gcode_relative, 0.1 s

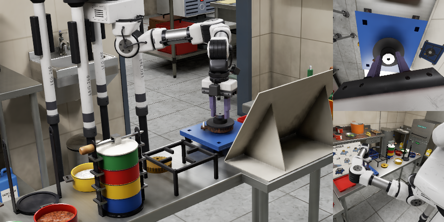R 800 -129 105, 0 0 -100, 99 16 0, 40. Camera 1888 -1534 760, -65 68 -34, 74 67 -5

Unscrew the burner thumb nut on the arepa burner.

G91 G1 X0.0 Y-0.1 Z0.0 A0.1 B-0.1 C-0.6 S43.3
